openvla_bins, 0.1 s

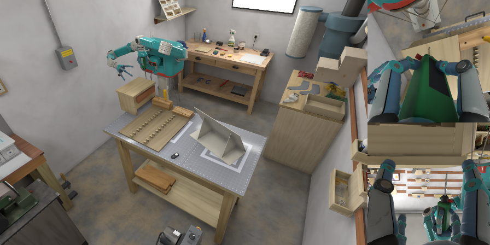R -529 -471 1986, 83 53 -19, 54 -84 -2, 126, tips 0 -73 123, 73 0 123, 0 73 124, -73 0 123. L -365 -537 1900, 1 76 65, 100 1 -3, 36, tips 0 24 122, 25 0 122, 0 -25 122, -24 0 121. Base. Camera 2123, 0 -77 -63

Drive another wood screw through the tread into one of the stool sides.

128 128 128 128 128 128 255 128 128 128 128 128 128 128 128 128 128 128 128 128 128 128 128 128 128 43 128 128 128 128 128 128 128 128 127 128 128 128 128 128 128
